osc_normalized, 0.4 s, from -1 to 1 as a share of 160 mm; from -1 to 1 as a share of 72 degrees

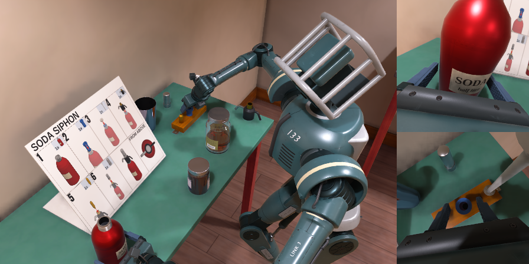R 418 -464 898, 31 -44 -84, -81 -58 0, 61. L 668 215 883, 83 -53 -17, -54 -84 0, 110. Base. Camera 425 846 1914, -3 -75 -66, -100 4 0

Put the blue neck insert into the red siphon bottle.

[0.002, -0.006, -0.009, 0.000, 0.000, 0.000, 0.53, 0.048, -0.030, -0.014, 0.000, 0.000, 0.000, -1.00, 0.000, 0.000, 0.000]
